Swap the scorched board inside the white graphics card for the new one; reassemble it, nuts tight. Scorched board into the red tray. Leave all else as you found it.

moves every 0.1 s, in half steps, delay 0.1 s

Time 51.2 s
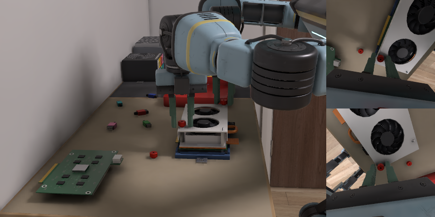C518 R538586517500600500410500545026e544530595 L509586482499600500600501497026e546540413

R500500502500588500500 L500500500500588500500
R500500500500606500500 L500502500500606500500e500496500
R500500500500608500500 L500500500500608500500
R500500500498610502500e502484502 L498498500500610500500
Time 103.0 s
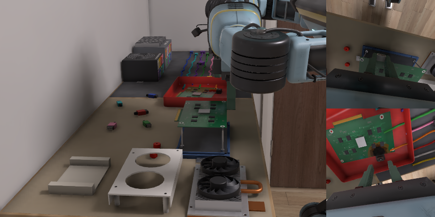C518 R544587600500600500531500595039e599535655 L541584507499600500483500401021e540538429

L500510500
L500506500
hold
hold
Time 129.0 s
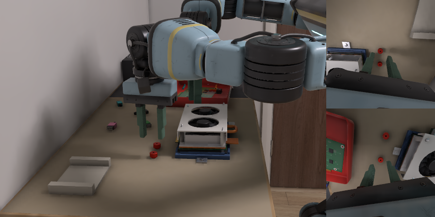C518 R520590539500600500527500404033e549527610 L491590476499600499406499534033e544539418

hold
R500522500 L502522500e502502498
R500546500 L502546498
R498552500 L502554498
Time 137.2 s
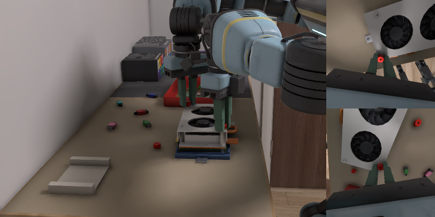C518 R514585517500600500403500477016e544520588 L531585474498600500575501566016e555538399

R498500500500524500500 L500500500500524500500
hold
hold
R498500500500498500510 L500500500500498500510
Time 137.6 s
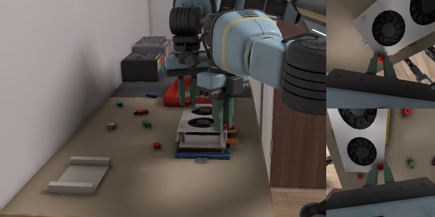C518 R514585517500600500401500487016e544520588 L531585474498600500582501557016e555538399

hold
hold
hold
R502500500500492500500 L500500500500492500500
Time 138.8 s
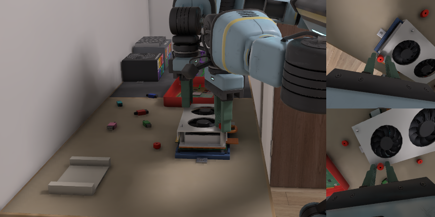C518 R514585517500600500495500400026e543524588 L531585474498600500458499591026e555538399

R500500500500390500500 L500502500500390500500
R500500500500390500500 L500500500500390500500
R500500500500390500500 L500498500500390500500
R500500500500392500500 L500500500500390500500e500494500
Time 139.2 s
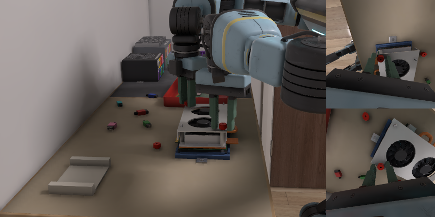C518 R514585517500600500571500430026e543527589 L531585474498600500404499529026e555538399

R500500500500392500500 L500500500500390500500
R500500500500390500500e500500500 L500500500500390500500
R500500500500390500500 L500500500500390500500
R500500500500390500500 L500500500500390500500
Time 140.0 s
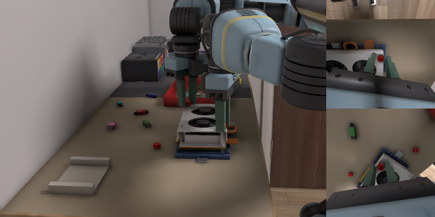C518 R514585517500600500571500570026e543529588 L531585474499600500471499404026e555537399

R500500500500388500500 L500500500500390500500
R500500500500390500500 L500500500500392502500e500496500
R500500500500390500500e500502502 L500500500500390502500
R500500500500390500500 L500498500500390500500
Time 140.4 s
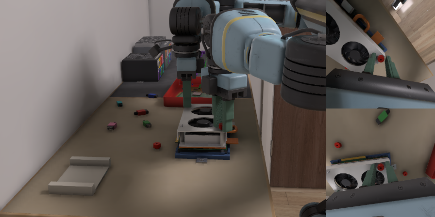C518 R514585517500600500485500599026e543531589 L531585474498600500560501420026e555536399

R500498500500390500500 L500498500500390500500
R500500500500398498500 L500502500500398500500
R500500500500436500500 L500502500500436500500
R500502500500478500500 L500500500500478500500
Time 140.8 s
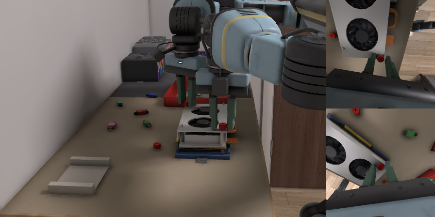C518 R514585517500600500425500566026e543532589 L531585474499600500597501476026e555537399

hold
R500500500500500500483 L500500500500500500483
hold
hold
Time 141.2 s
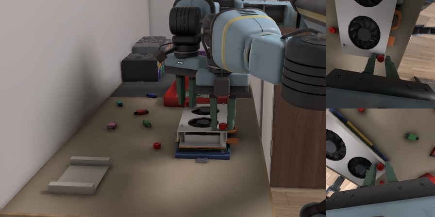C518 R514585516500600500424501565017e542532589 L531585474499600500598501478017e555537399

hold
R500500500500508500500 L500500500500508500500e500494500
R500500500500548500500e500490498 L500500500500546500500e502492498
R500500500500588500500 L500500500500588500500
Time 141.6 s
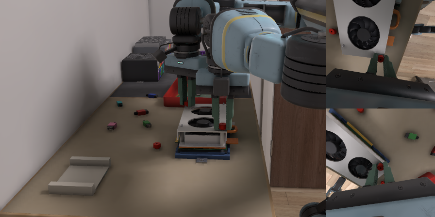C518 R514585516500600500435501576016e543531589 L531585474499600500593501464016e555536399

R500500500500606500500 L500500500500606500500
R500500500500610500500 L500500500500610500500
R500500500500610500500 L500500502500610500500e500496500
R500500500500610500500 L500500502500610500500
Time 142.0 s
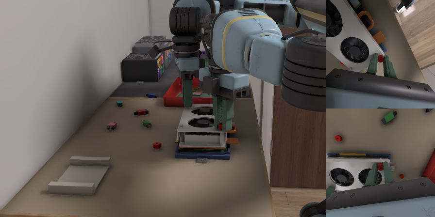C518 R514585517500600500511500599016e543530589 L531585474498600500537501407016e555536399

R500500500500610500500 L500500502500610500500
R500500500500610500500 L500500502500610500500
R500500500500610500500e500488498 L500500502500610500500e500498500
R500500498500610500500 L500500502500612500500
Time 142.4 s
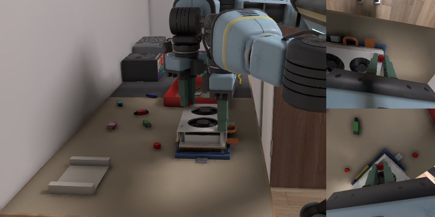C518 R514585517500600500581500558016e543529589 L531585474498600500456499410016e555537399

R500500498500610500500 L500500502500610500500
R500500498500610500500 L500500502500610500500e500500500
R498500498500610500500 L500500502500610500500
R498500498500610500500 L500500502498610500500
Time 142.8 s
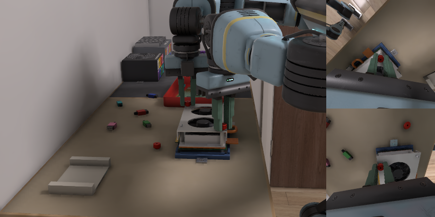C518 R514585517501600500598499478016e543528589 L531585474498600501404499473016e555537399

R498500498500610500500 L500500502498610500500e497498505
R498500498500610502500 L500500502500610500500
R498500498500610502500e502484498 L500500502500610500500
R498500498500610502500 L500500502500610498500
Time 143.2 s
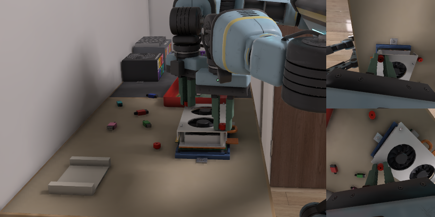C518 R514585517501600500550499413016e543526588 L531585474498600500415498553016e555538399

R498500498500610502500 L500500502500610498500e498498502
R498500500500610500500 L500500502500610500500
R498500500500610500500 L500500502500610500500
R496500501500610502500 L500500502500610500500e498500502
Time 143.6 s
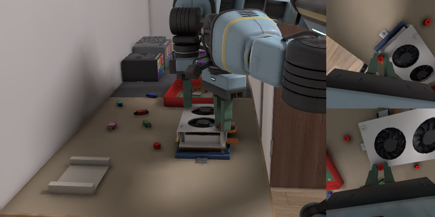C518 R514586517501600500479500402016e543524588 L531585474498600500473500596016e555538399

R496500501500610502500 L500500502500612500500
R498500500500610502500 L500500502500610498500
R498500500500610500500e503482495 L500500502500610498500e500498500
R498500500500602500500 L500500502500602500500
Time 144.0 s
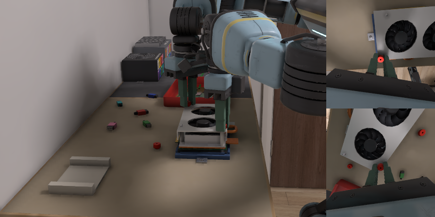C518 R514586516501600500409500459016e544521588 L531586474499600500562501579016e555538399

R498500500500564500500 L500500502500564500500
R498500500500522500500 L500500502500522500500
hold
hold
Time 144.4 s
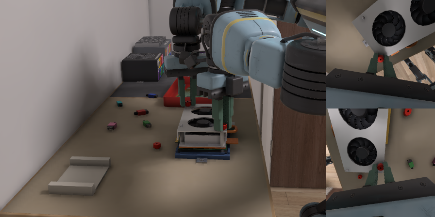C518 R514586516501600500401501487016e544520587 L531586474498600500582501558016e555538399

R498500500500500500510 L500500502500500500510
hold
L500500500
hold
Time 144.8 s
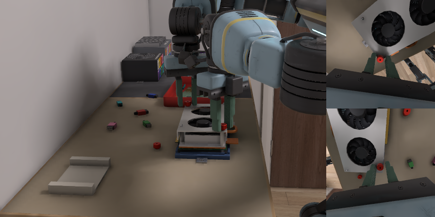C518 R514586517500600500401500487026e544520587 L531586474499600500582501557026e555538400

R500500500500492500500 L500500498500492500500
R500500500500452500500 L500500500500452500500
R500500500500412500500 L500500500500412500500e500496500
R500500500500394500500 L500500500500394500500
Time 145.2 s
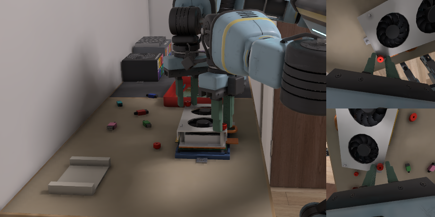C518 R514586516500600500407500463026e544521587 L531586474499600500565501576026e555538400

R500500502500390500500 L500500500500390500500
R500500500500390500500 L500500500500390500500
R500500500500390500500 L500500500500390500500e500494500
R500498500500390500500 L500500500500390500500
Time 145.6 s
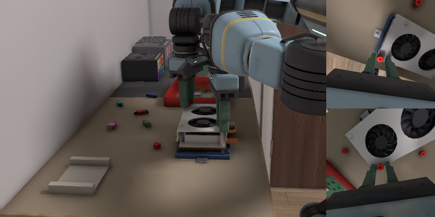C518 R514586516501600500464500407026e543524588 L531586474499600500488500599026e555538399

R500500500500390500500e498502500 L500500500500390500500
R500502500500390500500 L500500500500390500500
R500500500500390500500 L500500500500390500500
R500500500500390500500 L500500500500390500500e502494498
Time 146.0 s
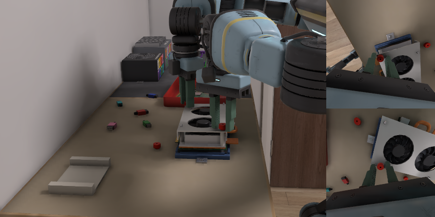C518 R514585517500600500555500416026e543526588 L531586474499600500413499549026e555538399

R500500500500390500500 L500500500500390500500
R500500500500390500500 L500498500500388500500
R500500500500390500500 L500500500500388500500
R500500500500390500500 L500500500500390500500e500496500
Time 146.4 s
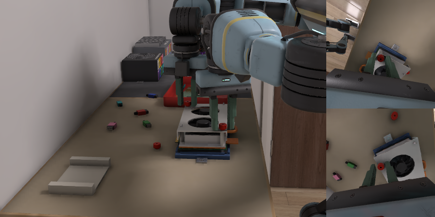C518 R514585516500600500597500474026e543527588 L531585474498600500403499477026e555537399

R500500500500390500500 L500500500500390500500
R500500500500390500500 L500500500500392500500
R500500500500390500500 L500500500500390500500
R500500500502390500500e500500498 L500500500500390500500e500494500
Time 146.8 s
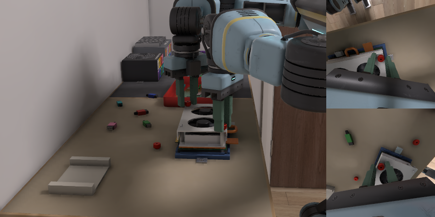C518 R514585517500600499578500563026e543530589 L531585474498600500461499408026e555537399

R500500500502390500500 L500500500500390500500
R500500500500390498500 L500500500500390500500
R500502500500390498500 L500500500500390500500
R500500500500390500500 L500500500500390500500e500494500
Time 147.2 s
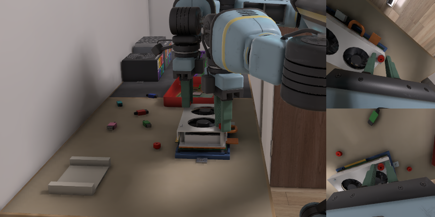C518 R514585517501600500515500599026e543530589 L531585474498600500533500405026e555537399

R500500500500390500500 L500500500500390500500
R500500500500390500500 L500500500500390500500
R500500500500398500500e500496498 L500500500500398502500
R500500500500436500500 L500500500500436502500
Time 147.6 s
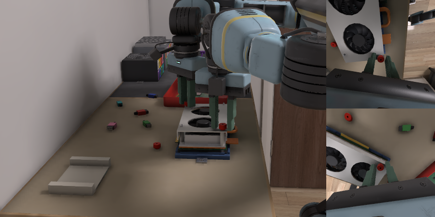C518 R514585517500600500438500578026e542532589 L531585474499600500592501460026e555536400

hold
hold
R500500500500500500483 L500500500500500500483
hold
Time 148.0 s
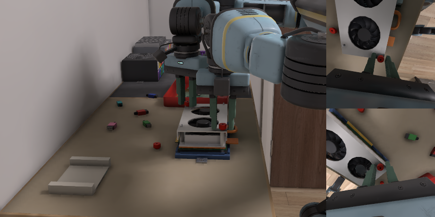C518 R514585517500600500424500565021e543531589 L531585474498600500598502478019e555536399

hold
hold
R500500500500508500500 L500500500500508500500
R500500500500546500500 L500500500500546500500
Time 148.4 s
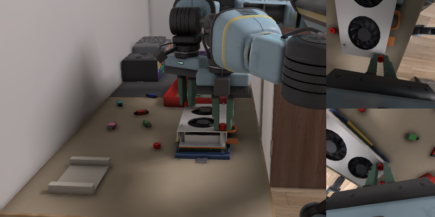C518 R514585516500600499426501567016e543531589 L531585474498600500597502476016e555536399

R500500500500588500500 L500500500500588500500e500500500
R500500500500606500500 L500500500500606498500
R500500500500610500500 L498500500500610498500e500496500
R500500500500610500500 L498500500500610500500
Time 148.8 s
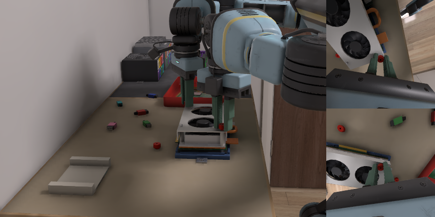C518 R514585517500600500480501598016e543531589 L531585474499600500564501423016e555537399

R500500500500610500500 L498500500500610500500
R500500500500610500500 L498500500500610500500
R500500500500610500500 L498500500500610500500e498498502
R500500498500612500500e499490496 L498500502500612500500
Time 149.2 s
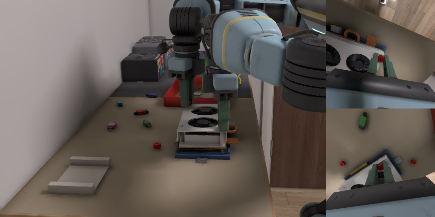C518 R514585517500600500559500581016e543530589 L531585474499600500485500401016e555537399

R500500498500610500500 L498500502500610500500
R500500498500610500500 L498500502500610500500e500498500
R500500498500610500500 L498500502500610500500
R500500498500610500500 L499500504500610500500
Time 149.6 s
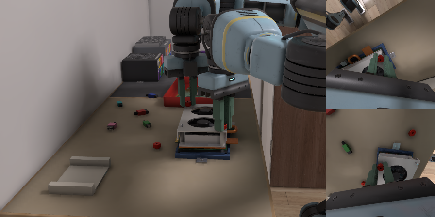C518 R514586517501600500600499499016e543528589 L531586473499600500411499454016e555537399

R498500498500608502500 L499500504500610500500e497502505
R498500498500610502500 L499500504502612500500
R498500498500610502500 L501500504502610500500e502500498
R498500498500610502500 L501500504502610500500
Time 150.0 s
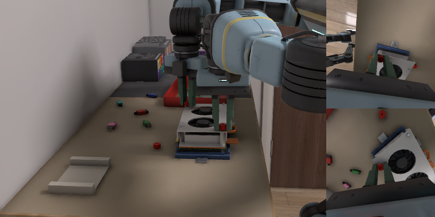C518 R514586517501600500567500425016e543527588 L531586473498600500406498535016e555537399

R498500498500610502500 L501500504500610500500
R496500499500612502500 L501500504500612498500e498500500
R496500499500610502500e502486498 L501500504500610498500
R496500501500610502500 L503500504502610498500
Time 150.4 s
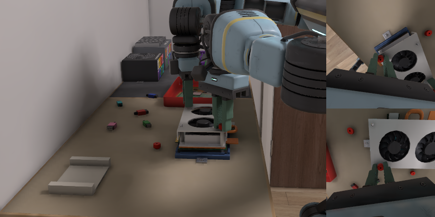C518 R514586517501600500489500401016e543525588 L531586474498600499463500593016e555537399

R496500501500610502500 L502500502502610498500
R496500501500612502500 L502500502500612500500e500500500
R496500501500610502500 L502500502500610500500
R496500501500610502500e504480497 L502500502500610498500
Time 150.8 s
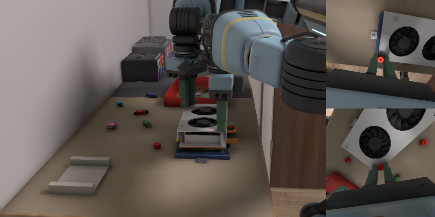C518 R514586516501600500426500433016e543523588 L531586474498600500535501594016e555538399

R496500501500602502500 L502500500500602498500
R498500500500564502500 L502500500500564500500
R498500502500524502500 L502500500500522500500
L500500500500504500500
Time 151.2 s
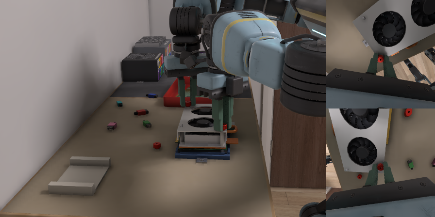C518 R514586516500600500401500487016e544520588 L531586474498600500581501558016e555539399

hold
hold
R498500500500500500510 L500500500500500500510
Le500492500
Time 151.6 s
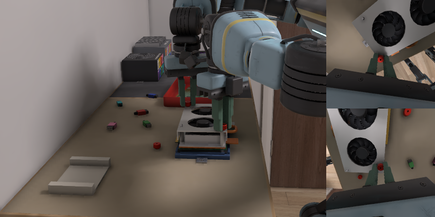C518 R514586516500600499401500487019e544520588 L531586474498600500582501558023e555539399

hold
hold
R500500500500492500500 L502500500500492500500
R500500500500452500500 L500500500500452500500
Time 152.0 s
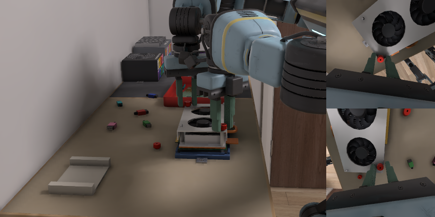C518 R514586516500600499401500485026e544520588 L531586474498600500580501559026e555538399

R500500500500412500500 L500500500500412500500
R500500500500394500500 L500500500500394500500
R500500502502390500500 L500500500500390500500e500494500
R500500500500390500500 L500500500500390500500
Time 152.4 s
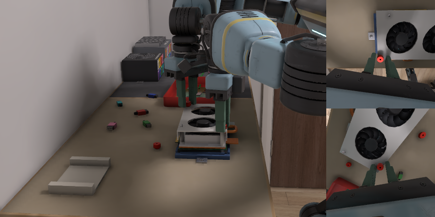C518 R514585517500600500438500422026e543523588 L531586474498600500519500598026e555538399

R500500500500390500500 L500500500500390500500
R500500500500390500500 L500502500500390500500
R500500500500390500500 L500500500500390500500e500496500
R500502500500390500500 L500500500500390500500
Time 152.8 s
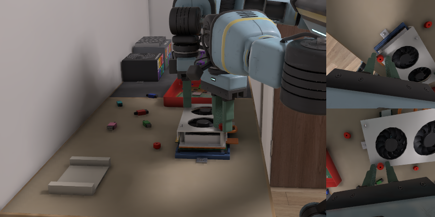C518 R514586517500600500516500401026e543526588 L531586474499600500440499580026e555538399

R500500500500390500500 L500500500500390500500
R500500500500392500500e500502502 L500500500500392500500
R500500500500390500500 L500500500500390500500
R500500500500390500500 L500500500500390500500e500496500
